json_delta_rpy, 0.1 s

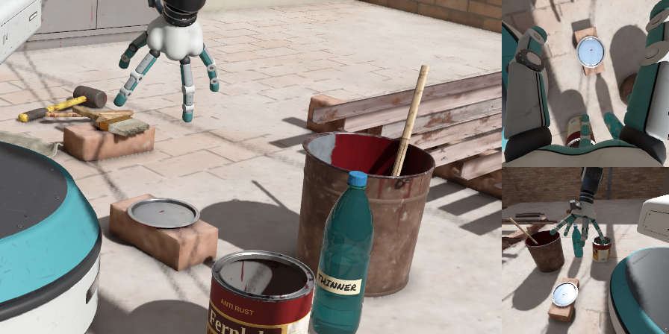R 383 267 391, -11 41 -90, 91 -33 -26, 158, tips 0 -90 147, 109 -35 132, 53 73 147, -53 73 147, -109 -35 132. Camera 457 -1233 792, 6 94 -34, 99 -3 10

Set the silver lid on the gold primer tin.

{}
